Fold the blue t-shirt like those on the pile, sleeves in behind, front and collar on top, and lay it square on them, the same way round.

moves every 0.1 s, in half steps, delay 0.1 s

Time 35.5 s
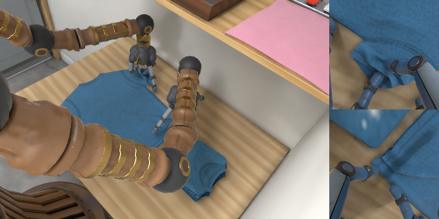C551 R535728424500600500433500574040t500471679i646500658m500530679r356500659e513649322 L492735491499600499415498447011t500516676i621500675m500485675r378500674e401655442

hold
R498504500 L498500498t500499500m500504499r501500501
R498510500 Lt500498499i498500501m500506498r503500502
R498510500 L496502498t500497499i496500502r504500502
R498508500 Lm500504498
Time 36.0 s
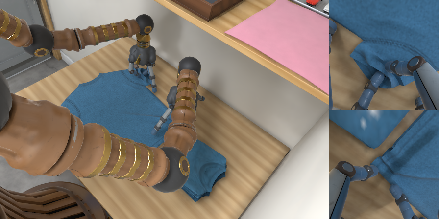C551 R535730424500600500433500574040t500471679i646500658m500530679r356500659e513649322 L492735491499600499415498447007t500515675i621500675m500488674r379500675e401655442

R498508500 Lt500498500i497500501r503500501
R498508500 L496500498i498500501m500502499r502500501
R500508498
R500508498 Lt500499500
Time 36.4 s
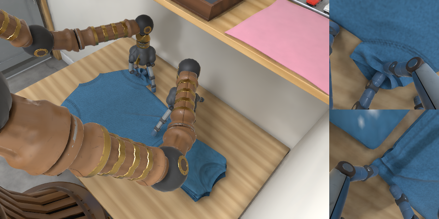C551 R535732424500600500433500574040t500471679i646500658m500530679r356500659e512649323 L491735491499600499415498447001t500512674i616500677m500491673r383500677e400655442

R498506498 Lm500502499r501500500
R498506500
R498506500
R498504498 Lm500503499
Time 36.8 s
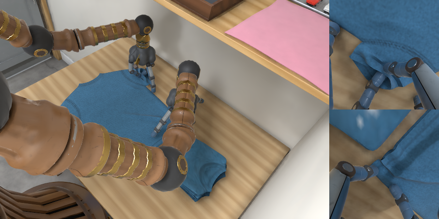C551 R535734424500600500433500574040t500471679i646500658m500530679r356500659e512649323 L491735491499600499415498447001t500511674i616500677m500491673r385500677e400655442

hold
hold
R496502500t500502500m500498500r498500498 Lt500499500
R496502502t500504500m500496500
R494502504
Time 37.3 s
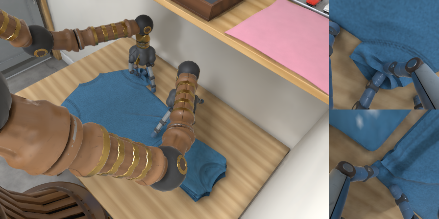C551 R535734424500600500433500574037t500472678i646500658m500529678r356500660e512649323 L491735491499600499415498447001t500511675i616500677m500491673r385500677e400655442

R494504504t500504500m500496500 Lm500503499
R494504504t500504501m500496501
R494504504m500496501 Lt500498499
R494506504t500503501m500496501 Lm500504498
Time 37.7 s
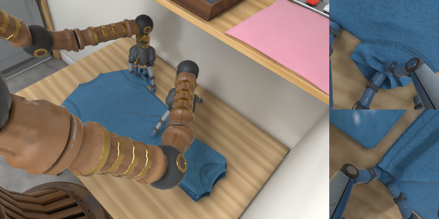C551 R535734425500600500433500574025t500478678i646500658m500523679r357500660e511649324 L491735491499600499415498447001t500511675i616500677m500491674r385500677e400655442

R494508502t500504500m500495500
R494508502t500504500m500495500
R494508502t500504500m500495500
Rt500503501m500496500
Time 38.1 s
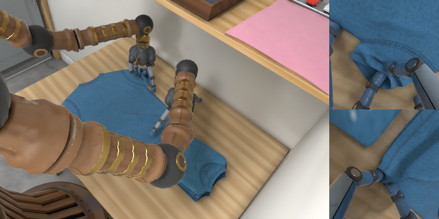C551 R534734426500600500433500574013t500484678i646500658m500517678r357500660e511649325 L491735491499600499415498447000t500511675i616500677m500491674r385500677e401655442

R496508500t500503501m500496501
R496508500t500503501m500496501
R496508500t500503501m500496500
Rm500501500
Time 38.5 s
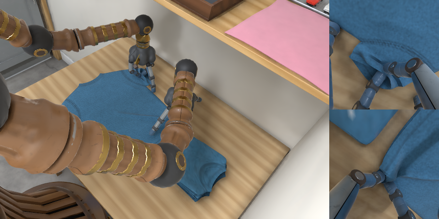C551 R533734427500600500433500574003t500489678i646500658m500512679r357500660e511649325 L491735491499600499415498447000t500511675i616500677m500491674r385500677e401655442

R496510498t500502498i499500501m500494497r498500498
Rt500505496i496500504m500489494r501500501
Rt500508495i492500507m500485492r506500504
R496508498i491500507r508500506
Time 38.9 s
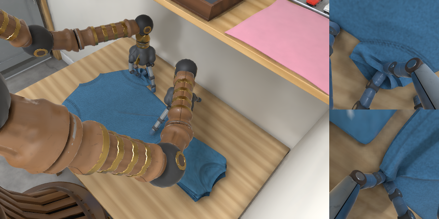C551 R533734427500600500433500574001t500490678i644500660m500511678r358500662e511649325 L491735491499600499415498447000t500511675i616500677m500491674r385500677e401655442

Ri492500507r508500506e505492508
Ri492500506r508500505
Ri492500505r508500505
Ri492500505r508500505
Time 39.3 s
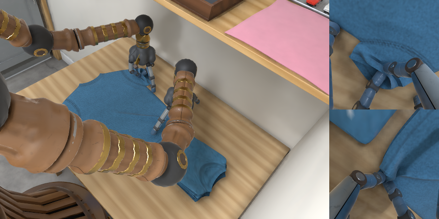C551 R533734427500600500433500574000t500491678i633500668m500510678r369500669e512648325 L491735491499600499415498447000t500511675i616500677m500491674r385500677e401655442

Ri494500504r508500505
Ri493500504r508500505
Ri495500503
R496504498r503500501 L498498500
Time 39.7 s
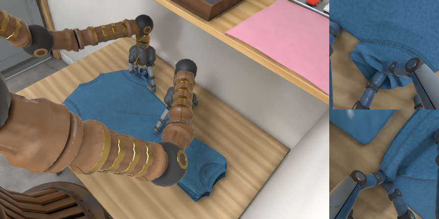C551 R533734427500600500433500574000t500491678i624500674m500510678r379500675e512648325 L491735491499600499415498447000t500511675i616500677m500491674r385500677e401655442

R496500498i498500501r501500500 L498492498
R496494498r501500500 L498484498502498498500
R496490498r503500501 L496480498
R496486496i498500500 L494480496502498496500
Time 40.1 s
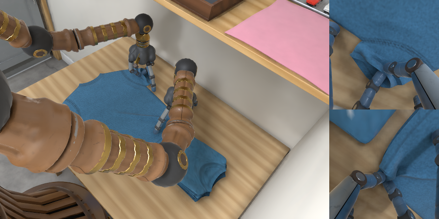C551 R533734427500600500433500574000t500491678i621500675m500510678r381500676e512648325 L491733491499600499416499446000t500512675i616500677m500491674r385500677e400655442

R496484498r503500501 L496480496
R494486498i497500501 L494482496502500496500
R496486498i496500502 L494482496502498496500
R496486496 L494482494504498496500
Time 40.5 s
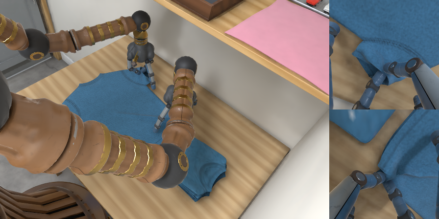C551 R532731427500600500433500574000t500491678i618500676m500510678r385500677e512648324 L490729490502600501416502446000t500512675i616500677m500491674r385500677e397657440

R494486496 L492478493504498494500
R492486495 L489478489504496494500
R492486493 L485474487505496492500
R492486493 L483476485505496490500
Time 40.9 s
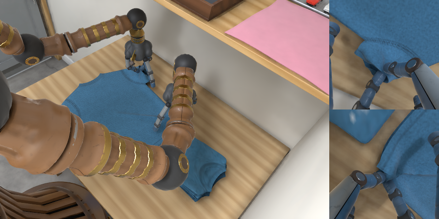C551 R531728426500600500433500574000t500491678i615500677m500510678r385500677e512648323 L489725489507600505418508444000t500512675i616500677m500491674r385500677e393661437

R491486491 L481476485507494490500
R491486491 L481478483507494492500
R491488491 L481482483507496492500
R491490491 L481484483507496490500
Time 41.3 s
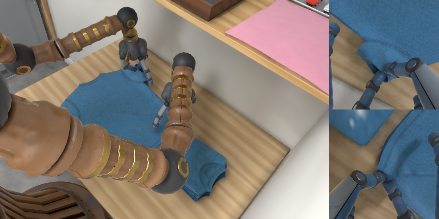C551 R530725424500600500433500574000t500491678i615500677m500510678r385500677e512649321 L485719486514599510421517441000t500512675i616500677m500491674r385500677e386666430

R489492491 L481484483509494491500
R489492491 L479486481509494493500
R487492491 L477488478509494493500
R487492489 L475488478509494491500
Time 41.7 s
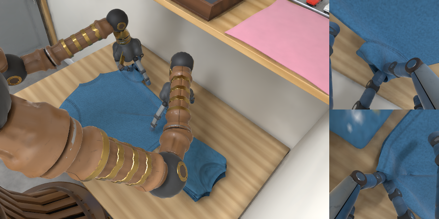C551 R528723423500600500433500574000t500491678i615500677m500510678r385500677e512650319 L481716482520597516425526439000t500512675i616500677m500491674r385500677e380671421

R487494489 L475488478507494490500
R487494489 L475490478509494491500
R487496489 L474492476509494491500
R491496491 L481496483506496494500
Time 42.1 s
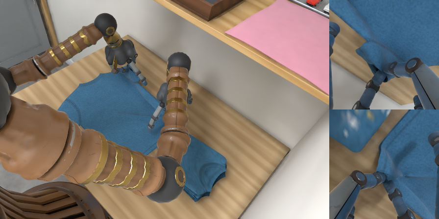C551 R525722420500600500433500574000t500491678i615500677m500510678r385500677e510651317 L476714477526594523430535438000t500512675i616500677m500491674r385500677e373675409

L492498493
hold
hold
hold
